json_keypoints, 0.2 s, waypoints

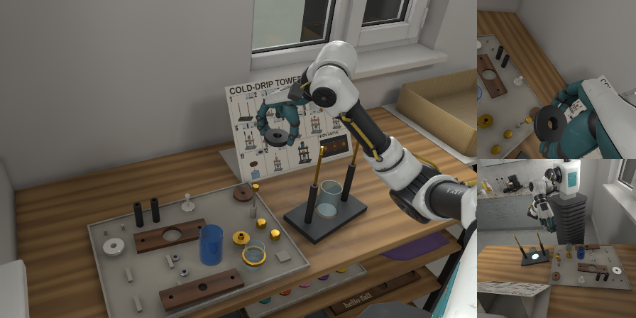R 479 -384 312, -1 0 -100, 99 -10 -1, 53, tips 15 12 125, 24 80 125, 6 79 125, -10 42 56, -22 41 51. Base. Camera 118 326 825, 44 -67 -60, -82 -57 4
{"arm": {"points": [479.7, -384.0, 432.3, 442.7, -380.1, 312.5, 515.3, -387.4, 312.1], "thumb": [14.8, 11.6, 124.5], "index": [24.1, 79.7, 125.3], "middle": [6.0, 79.5, 125.5], "ring": [-10.3, 41.8, 56.4], "little": [-21.7, 41.5, 51.3]}, "base": [0.0, 0.0, 0.000]}

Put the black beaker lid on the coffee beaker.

{"arm": {"points": [479.3, -381.6, 432.9, 449.8, -379.1, 312.9, 508.5, -385.2, 312.9], "thumb": [16.2, 23.6, 123.5], "index": [23.2, 74.5, 124.9], "middle": [6.0, 74.3, 124.5], "ring": [-10.0, 41.7, 56.5], "little": [-21.0, 40.6, 52.0]}, "base": [-8.0, -33.3, -0.094]}
